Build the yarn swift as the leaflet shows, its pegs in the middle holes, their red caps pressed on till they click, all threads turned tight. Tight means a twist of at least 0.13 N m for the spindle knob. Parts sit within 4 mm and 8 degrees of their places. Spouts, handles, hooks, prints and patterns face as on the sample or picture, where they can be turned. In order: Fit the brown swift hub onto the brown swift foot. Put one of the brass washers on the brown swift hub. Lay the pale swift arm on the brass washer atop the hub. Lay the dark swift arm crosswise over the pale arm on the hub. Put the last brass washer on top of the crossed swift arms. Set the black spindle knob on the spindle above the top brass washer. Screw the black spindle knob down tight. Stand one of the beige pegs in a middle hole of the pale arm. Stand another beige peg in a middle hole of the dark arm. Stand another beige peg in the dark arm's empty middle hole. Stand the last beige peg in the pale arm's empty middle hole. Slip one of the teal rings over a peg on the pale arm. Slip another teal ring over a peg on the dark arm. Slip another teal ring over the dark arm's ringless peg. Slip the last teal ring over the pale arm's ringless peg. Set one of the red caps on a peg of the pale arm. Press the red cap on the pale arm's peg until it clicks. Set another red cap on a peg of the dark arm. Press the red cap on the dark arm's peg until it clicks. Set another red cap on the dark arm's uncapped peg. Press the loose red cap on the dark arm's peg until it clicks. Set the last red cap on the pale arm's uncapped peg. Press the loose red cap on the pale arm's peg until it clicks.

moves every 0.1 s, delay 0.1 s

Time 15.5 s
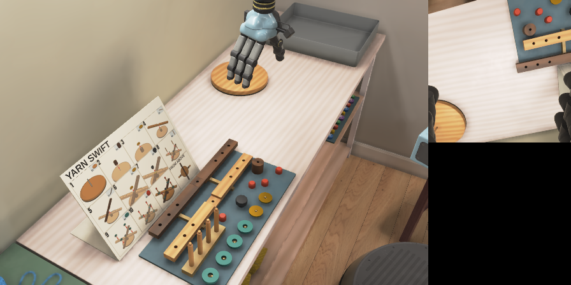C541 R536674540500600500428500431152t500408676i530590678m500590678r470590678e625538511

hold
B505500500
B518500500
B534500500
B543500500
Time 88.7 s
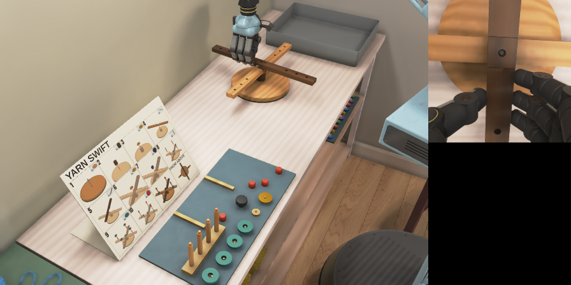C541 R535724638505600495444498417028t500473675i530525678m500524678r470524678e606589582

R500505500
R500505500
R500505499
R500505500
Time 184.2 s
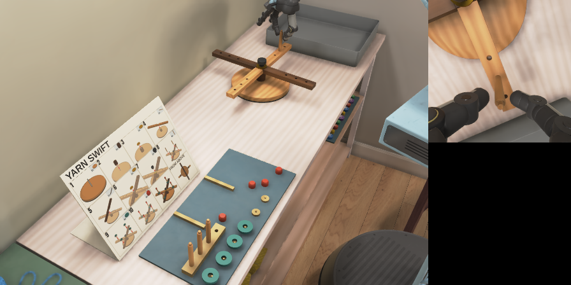C541 R568710660498600503447496585027t500474675i530613667m500524678r470610668e611572574

R500484500i500508493r500511491
R499468499i500505496r500506495
R498457494
R494461479t500503499i500501499m500497499r500501499
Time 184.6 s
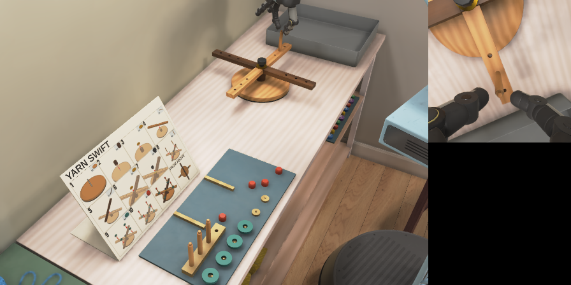C541 R568700659498600504447496585027t500474676i530624658m500524678r470623658e612568571

R488473463500499500500t500501500m500500501r500501499
R483488451500498499500t500502500m500498500r500500501
R482499446499497499500t500499501i500501499m500501501r500501499
R483505444499496499500t500499500
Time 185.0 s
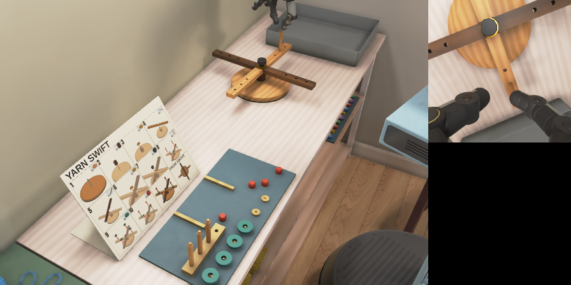C541 R563691643498600504446496584024t500475676i530624658m500523678r470624657e613556560

R483505444499495500500
R482503443499494500500e493485471
R482504444499493500500
R481504444499492499500
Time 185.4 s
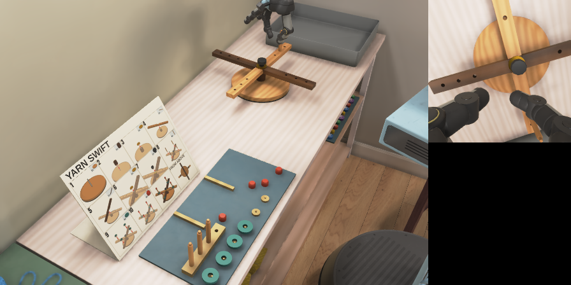C541 R555692618498600503439496579026t500474676i530624657m500523678r470625657e610549547

R482504444499493499500
R482504444499493500500
R482504444499493500500
R482504444499493500500
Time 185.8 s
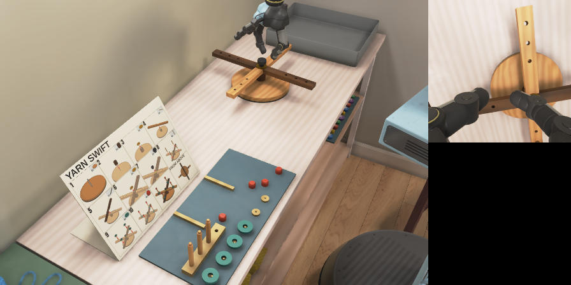C541 R548694594498600503431497572026t500474676i530624657m500523678r470625656e608544536

R482504444500493499500
R482504444500493499500
R482504444499492500500
R482505444499492500500
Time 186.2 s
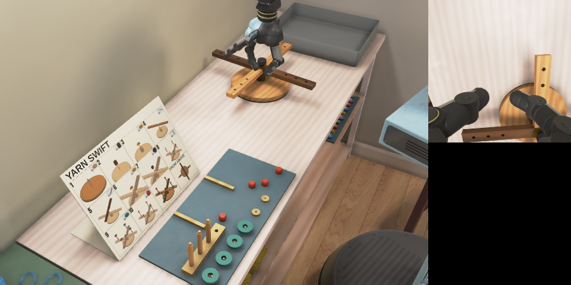C541 R540696570499600502424497565026t500474676i530624657m500523678r470625656e605541525

R482504444499493500500
R482504443499493499500
R482504445499493500500
R482504445500493500500
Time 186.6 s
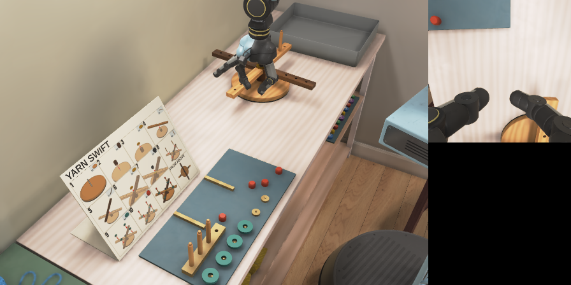C541 R533698546499600502417498556026t500474676i530624657m500523678r470625656e601540516

R482504444500493500500
R482504443499493500500
R482504444499493500500
R482504445499492500500
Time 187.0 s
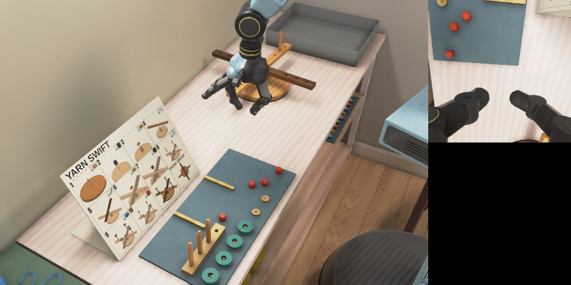C541 R525700522499600501412498547026t500474676i530624657m500523678r470625656e597540505

R482504443500492499500
R482505444500493499500
R482504444499493500500
R483504445499493500500
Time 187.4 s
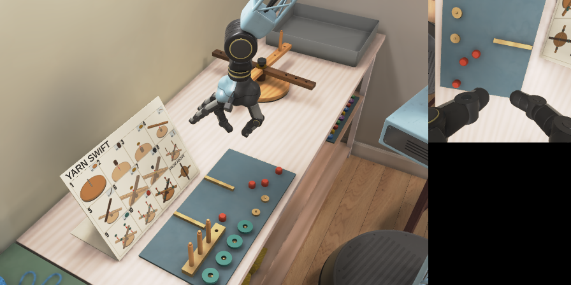C541 R517702497500600501407499537026t500474676i530624657m500523678r470625656e592543494

R483504445500493500500
R482504443500493500500
R482504443499493500500
R482504445499493500500
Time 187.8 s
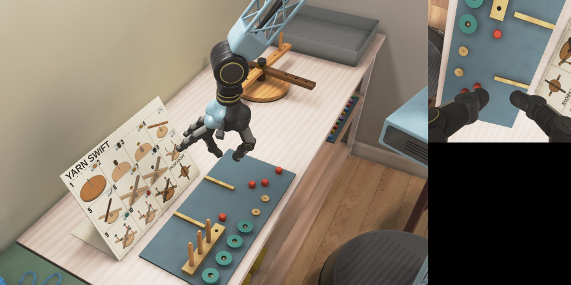C541 R510704473500600501404500527026t500474676i530624657m500523678r470625656e587547484

R482504445499494501500
R482504444500496501500
R483505445500497500500
R484511451
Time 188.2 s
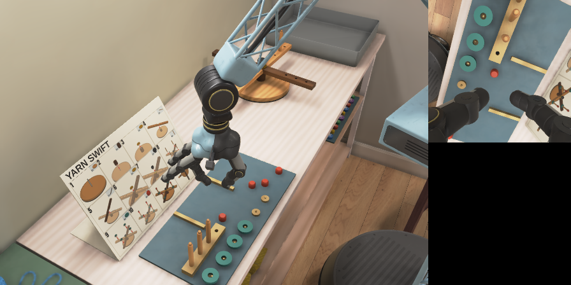C541 R502706449500600501402500519026t500474676i530624657m500523678r470625656e581553472

R487518460499499500500
R493519477
R498516491
R500509500
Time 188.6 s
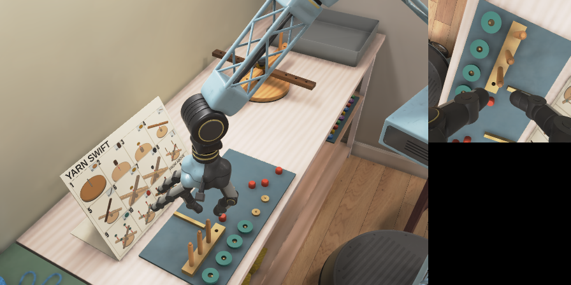C541 R498713435501600501402501518026t500474676i530624657m500523678r470625656e575562463

hold
R500500500500500501500
hold
hold
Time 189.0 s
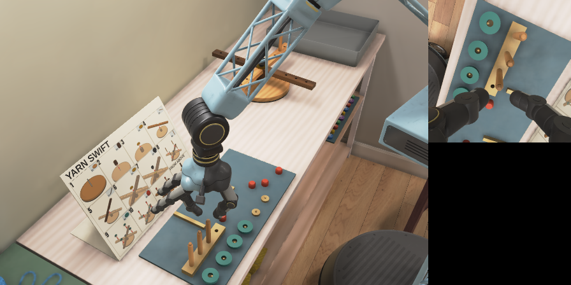C541 R498714435500600501402500518026t500474676i530624657m500523678r470625656e574563463

R500504501
R500508501
R500513501
R500516500
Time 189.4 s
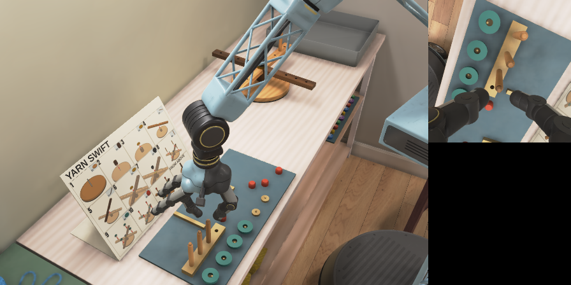C541 R498717435500600501402500518026t500474676i530624657m500523678r470625656e574564462

R500518500
R501517500t500501500m500498500
R501514500t500505500m500495500
R500510500m500495500
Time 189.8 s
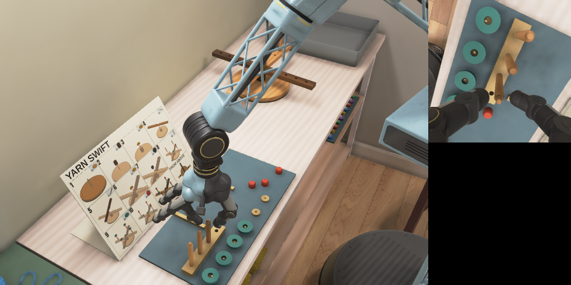C541 R498724435500600501402500518025t500475676i530624657m500523678r470625656e570568461

R500506500m500495500
Rt500505500m500495500
Rm500495500
Rt500505500m500495500
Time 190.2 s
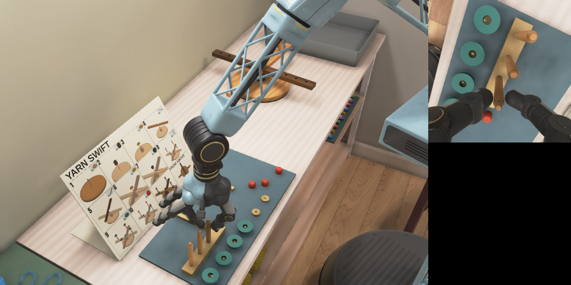C541 R498726435500600501402500518013t500480676i530624657m500517678r470625656e569570461

Rt500505500m500494500
Rt500505498i500499501m500491496r500499501
Rt500514493i500494505m500476487r500496504
Rt500524487i500493506m500463477r500493506
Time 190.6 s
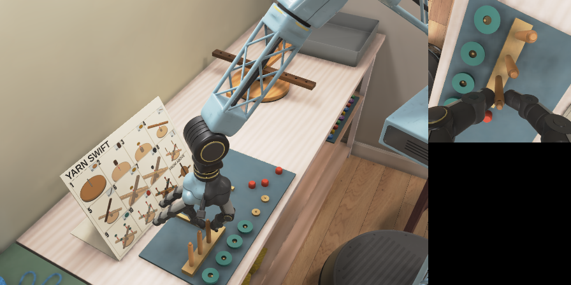C541 R498726435500600501402500518008t500482676i530624657m500514679r470624657e569570461

R500498500t500526486i500492506m500461476r500493506
R500492500t500526487i500492506r500492506
R501483500i500492506r500492506
R501469501i500492505r500492506
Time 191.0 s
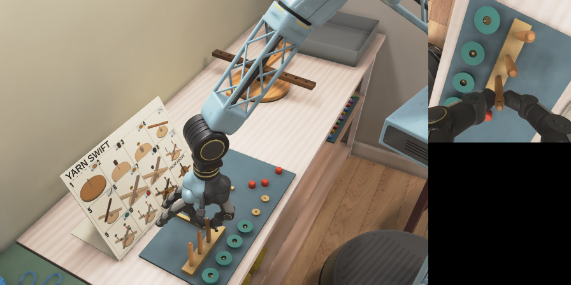C541 R498724435500600501402500518006t500484675i530615665m500513677r470616664e570569461

R500456503i500492505r500492505
R501449512i500492505r500492505
R503451524i500492505r500492505
R504464539500499499500i500492505r500492505
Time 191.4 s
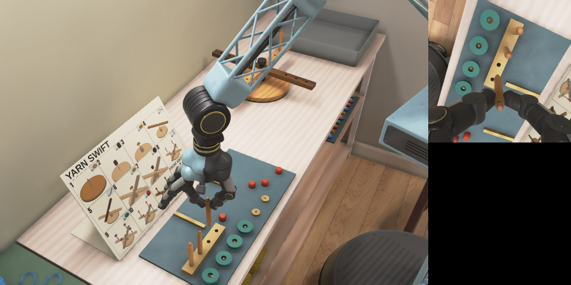C541 R498706438499600500402499518006t500484675i530605671m500513677r470606670e577559464

R505477551500498499500i500493504r500492504
R505490557500497499500
R505496558500495500500
R506499559500494500500r500497501
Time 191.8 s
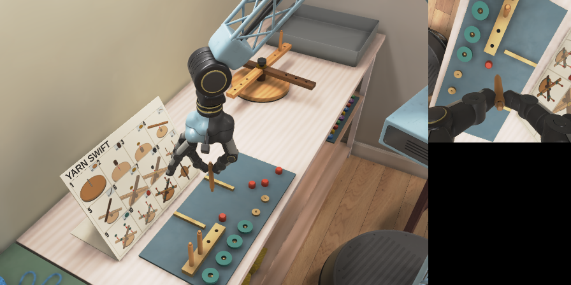C541 R500697460500600500401500514006t500484675i530598676m500513677r470597675e583550477

R505499559500493500500
R506499559501493499500
R505499558501492499500
R506499558500492500500
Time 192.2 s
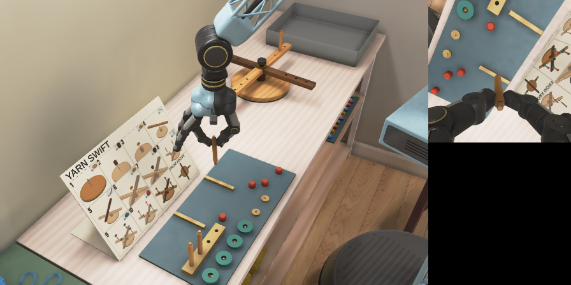C541 R502697485500600500400500503006t500484675i530597676m500513677r470595676e585548490

R506499559500492500500
R506499559500493500500e505499528
R505499558501493500500
R505499558501492500500
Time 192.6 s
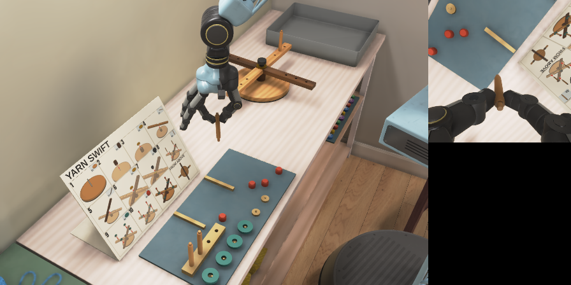C541 R504696510500600500400500492006t500484675i530597676m500513677r470595676e588547504

R506499559500492500500
R506499559500493500500
R505499558501493500500
R505499558501492500500
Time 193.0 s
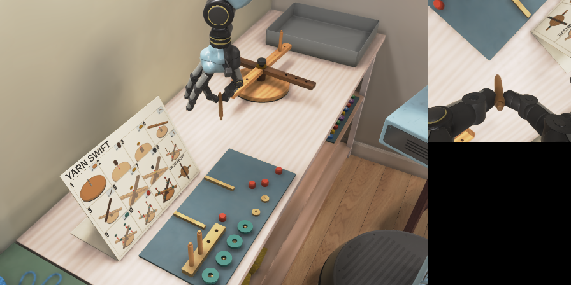C541 R506696535500600500402500480006t500484675i530597676m500513677r470595676e590548517

R506500558500492500500
R506499559500492500500
R506499559500493500500
R505499558501493500500
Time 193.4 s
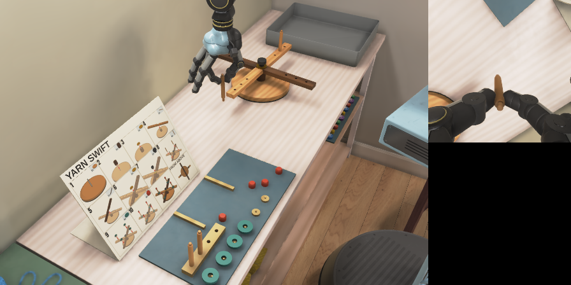C541 R509696560500600500405500468006t500484675i530597676m500513677r470595676e593552531

R505499558501492500500
R506499558500492500500
R506499559500493500500
R506500559501493500500
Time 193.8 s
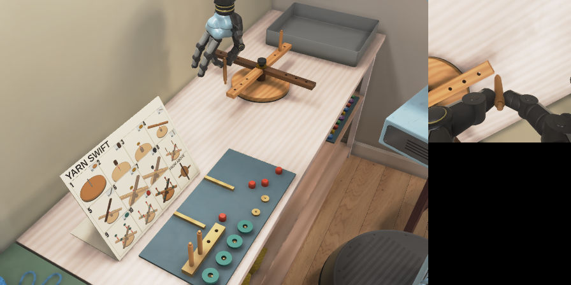C541 R511695585501600500409501458006t500484675i530597676m500513677r470595676e595557544

R505499558501492501500
R505499558500492501500
R506499559500492500500
R506500559501493500500
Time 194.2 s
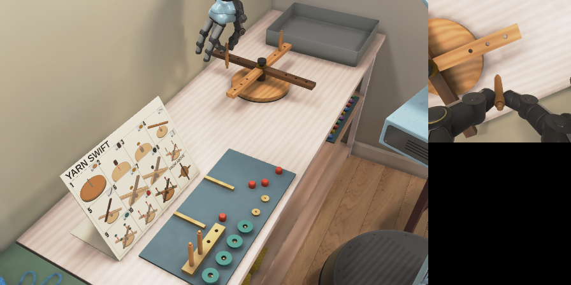C541 R513695610500600500415500447006t500484675i530597676m500513677r470595676e597565557

R505499558501494500500
R506499558501495500500
R506501557501496501500
R505507551
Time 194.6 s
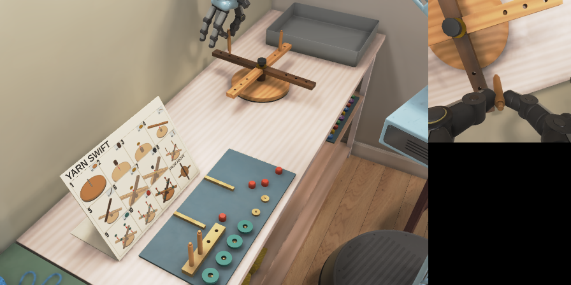C541 R515695635501600500420501440006t500484675i530597676m500513677r470595676e598577569

R504514541501499500500
R502518524
R500516509
R500509501
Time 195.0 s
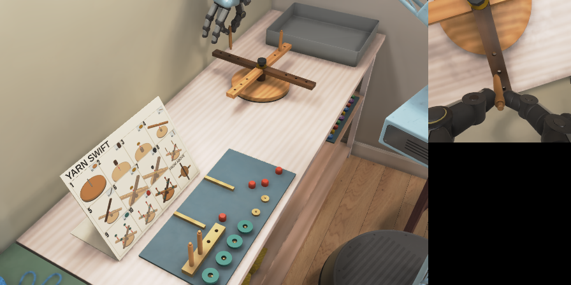C541 R516701650501600500421501439006t500484675i530597676m500513677r470595676e598591578

hold
hold
hold
hold
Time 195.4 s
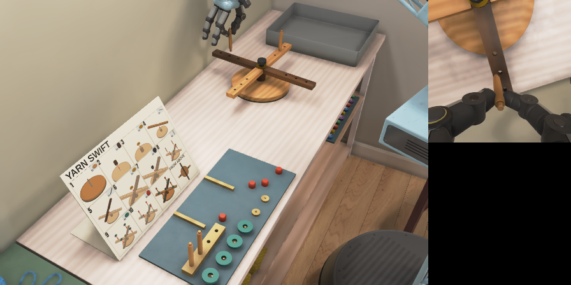C541 R516702650501600501421501439006t500484675i530597676m500513677r470595676e597592578

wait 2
R500502500498500502500
R501505500496500504500
R502508501496500504500
R501508500497500504500
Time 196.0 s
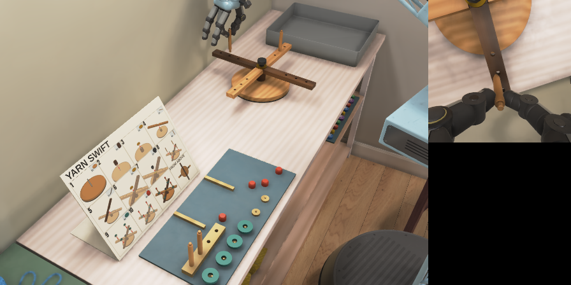C541 R516703650498600498421497439006t500484675i530597676m500513677r470595676e599593579

R500508499498500503500
R500507500499500501500
R499508502498500498500
R498508502498500497500
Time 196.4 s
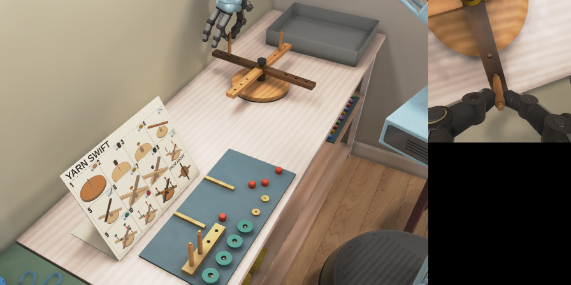C541 R516707650494600495421493439006t500484675i530597676m500513677r470595676e600595582

R498508501498500498500
R499506500
hold
hold
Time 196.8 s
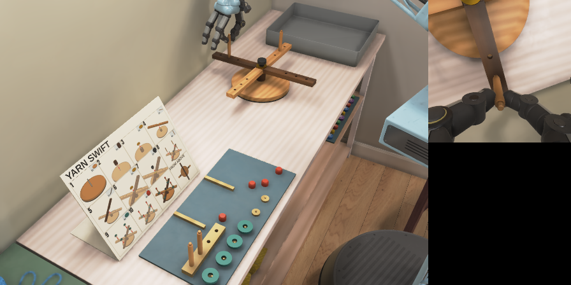C541 R516709651497600492421493439006t500484675i530597676m500513677r470595676e598600583

hold
R500504500
R500507500
R500510500
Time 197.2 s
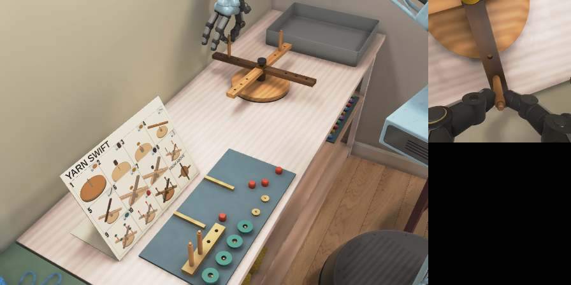C541 R516710651497600493421493439006t500484675i530597676m500513677r470595676e598601583

R500510499
hold
hold
hold
